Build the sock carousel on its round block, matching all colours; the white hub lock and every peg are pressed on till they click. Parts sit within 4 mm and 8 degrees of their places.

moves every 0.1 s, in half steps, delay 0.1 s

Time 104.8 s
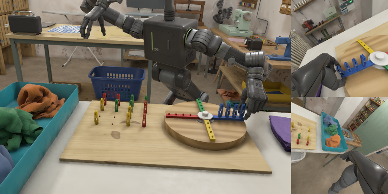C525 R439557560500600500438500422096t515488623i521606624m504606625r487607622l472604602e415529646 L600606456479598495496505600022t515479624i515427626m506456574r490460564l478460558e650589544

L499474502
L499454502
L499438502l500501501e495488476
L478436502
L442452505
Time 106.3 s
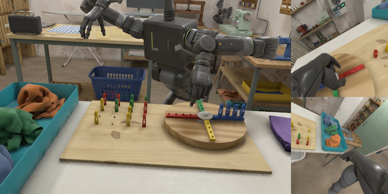C525 R438558560500600500438500422096t515488623i521606624m504606625r487607622l472604602e415529646 L541597461482598498500502600022t515479624i515427626m506456574r490460566l478461560e624547505

L365510514501504498500
L366508513501504498500
L372510513
L376508513500504500500e374474475
L392508512
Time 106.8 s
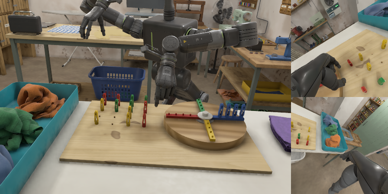C525 R438558560500600500438500422096t515488623i521606624m504606625r487607622l472604602e415529646 L512600463484599500502500600022t515479624i515427626m506456574r490460566l478461560e598538495

L407506510500502500500
L430508508
L450510506
L473510502
hold
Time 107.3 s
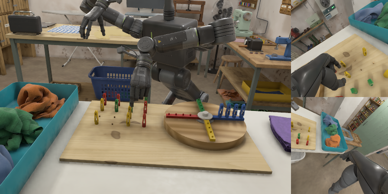C525 R438558560500600500438500422096t515488623i521606624m504606625r487607622l472604602e415529646 L490603466485599500504500600022t515479624i515427626m506456574r490460566l478461560e576536493

L499498502
hold
hold
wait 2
L503498499
L504498500
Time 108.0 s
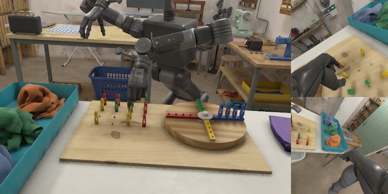C525 R438558560500600500438500422096t515488623i521606624m504606625r487607622l472604602e415529646 L489603466484599500504500600022t515479624i515427626m506456574r490460566l478461560e575536493

hold
hold
hold
L502520501t500497500i500503500
L502540501t500495500i500505500e489516496
L502554501i500506500e489518496
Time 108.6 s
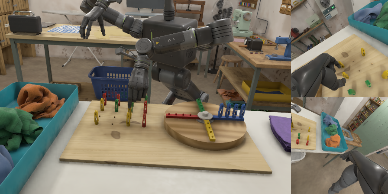C525 R438558560500600500438500422096t515488623i521606624m504606625r487607622l472604602e415529646 L489606465484599500504500600020t515477624i515428626m506456574r490460566l478461560e575538493

L501550503500498500500t500496500i500506500
L501538503t500496500i500506500
L502528501t500496500i500506500
L502514501t500496500i500506500
L502506501t499496500i500506500
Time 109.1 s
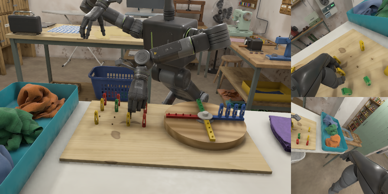C525 R438558560500600500438500422096t515488623i521606624m504606625r487607622l472604602e415529646 L489616466485599500503500600010t515471624i516436626m506456574r490460566l478461560e573541492

Lt500496500i501506500
Lt500496500i501506500
Lt500495500i500504500
L501496503t500495500i500501499
L501484503t500498499i501506498
